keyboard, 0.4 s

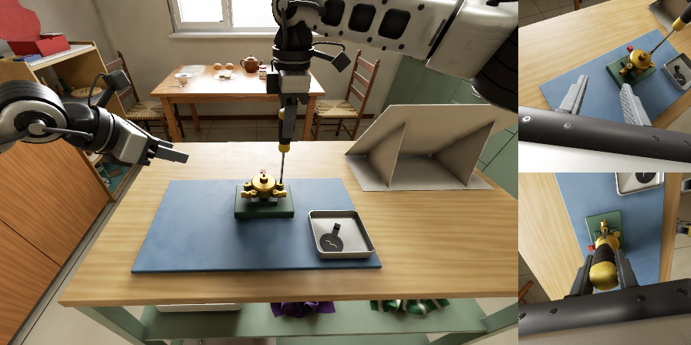R 58 220 409, 0 100 0, 5 0 -100, 29. L -178 252 363, 49 67 55, 75 0 -66, 48. Base. Head -6 40. Camera 478, 0 65 76, 100 0 0

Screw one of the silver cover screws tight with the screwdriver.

R> r5 q1 x10
